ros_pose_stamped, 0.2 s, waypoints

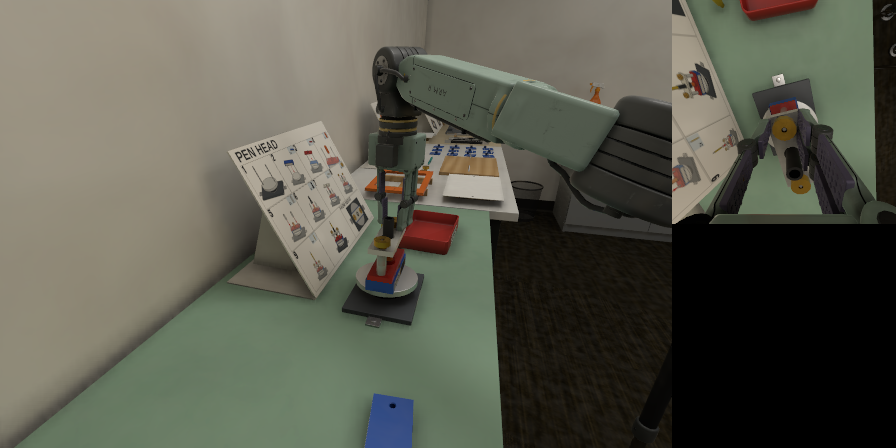R 719 -97 940, 0 0 -100, -87 49 0, 31. Camera 761 541 1186, 9 -92 -38, -100 -9 -2
pose: {position: {x: 0.7189, y: -0.0974, z: 0.9405}, orientation: {x: -0.504, y: 0.864, z: -0.001, w: 0.001}}
gripper: {position: 0.0312}

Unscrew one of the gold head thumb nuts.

pose: {position: {x: 0.7181, y: -0.0981, z: 0.9405}, orientation: {x: -0.259, y: 0.966, z: -0.001, w: 0.001}}
